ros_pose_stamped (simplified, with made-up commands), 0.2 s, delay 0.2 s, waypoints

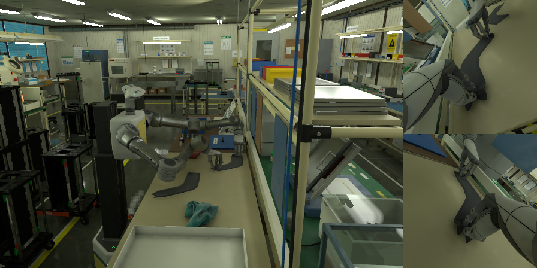R 619 -96 818, 9 5 -99, 86 51 11, 2, tips 16 38 134, 25 54 135, 6 58 135, -11 54 131. L 775 139 819, 0 -10 -100, -3 99 -10, 0, tips 16 -37 135, 25 -52 135, 6 -54 136, -11 -51 132. Base. Camera 616 -1952 1560, -5 96 -27, 100 4 -1
right_pose: {position: {x: 0.6188, y: -0.0955, z: 0.8178}, orientation: {x: 0.495, y: 0.867, z: 0.046, w: 0.028}}
right_gripper: {position: 0.0019}
right_thumb: {thumb_x: 0.0164, thumb_y: 0.0375, thumb_z: 0.1340}
right_index: {index_x: 0.0250, index_y: 0.0536, index_z: 0.1354}
right_middle: {middle_x: 0.0064, middle_y: 0.0576, middle_z: 0.1351}
right_ring: {ring_x: -0.0113, ring_y: 0.0543, ring_z: 0.1313}
left_pose: {position: {x: 0.7749, y: 0.1385, z: 0.8189}, orientation: {x: -0.015, y: 0.999, z: -0.049, w: 0.002}}
left_gripper: {position: 0.0000}
left_thumb: {thumb_x: 0.0163, thumb_y: -0.0371, thumb_z: 0.1348}
left_index: {index_x: 0.0251, index_y: -0.0523, index_z: 0.1351}
left_middle: {middle_x: 0.0062, middle_y: -0.0536, middle_z: 0.1356}
left_ring: {ring_x: -0.0110, ring_y: -0.0513, ring_z: 0.1318}
base: {forward: 0.0000, left: 0.0000, turn_left: 0.000}

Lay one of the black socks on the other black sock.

right_pose: {position: {x: 0.6088, y: -0.0960, z: 0.8578}, orientation: {x: 0.495, y: 0.867, z: 0.048, w: 0.028}}
right_gripper: {position: 0.0000}
right_thumb: {thumb_x: 0.0174, thumb_y: 0.0439, thumb_z: 0.1344}
right_index: {index_x: 0.0250, index_y: 0.0515, index_z: 0.1344}
right_middle: {middle_x: 0.0065, middle_y: 0.0513, middle_z: 0.1354}
right_ring: {ring_x: -0.0113, ring_y: 0.0524, ring_z: 0.1313}
left_pose: {position: {x: 0.7649, y: 0.1381, z: 0.8589}, orientation: {x: -0.015, y: 0.998, z: -0.054, w: -0.001}}
left_thumb: {thumb_x: 0.0214, thumb_y: -0.0744, thumb_z: 0.1181}
left_index: {index_x: 0.0191, index_y: -0.0330, index_z: 0.1260}
left_middle: {middle_x: 0.0052, middle_y: -0.0424, middle_z: 0.1302}
left_ring: {ring_x: -0.0110, ring_y: -0.0521, ring_z: 0.1318}
base: {forward: 0.0002, left: -0.0002, turn_left: 0.000}
